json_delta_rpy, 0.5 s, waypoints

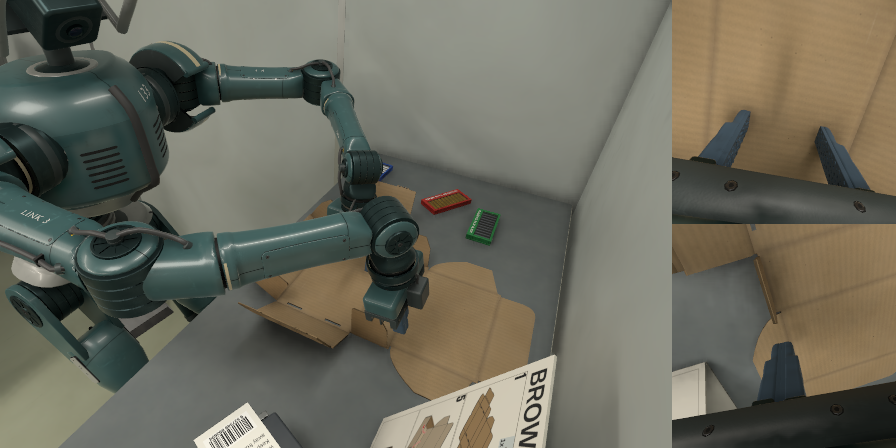R 635 -44 82, 16 14 -98, 12 98 16, 0. L 490 142 16, -1 -10 -99, -99 12 0, 70. Base. Camera 682 -477 596, -28 75 -60, 93 37 3

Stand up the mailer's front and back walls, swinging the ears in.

{"right": {"position": {"x": 3.7, "y": -0.1, "z": -31.0}, "rotation": {"roll": -0.2, "pitch": -0.2, "yaw": -0.1}}, "left": {"position": {"x": -1.2, "y": -0.5, "z": -12.9}, "rotation": {"roll": -0.4, "pitch": 0.0, "yaw": -0.9}, "grip": 0.64}, "base": {"forward": -0.1, "left": 0.0, "turn_left": 0.0}}
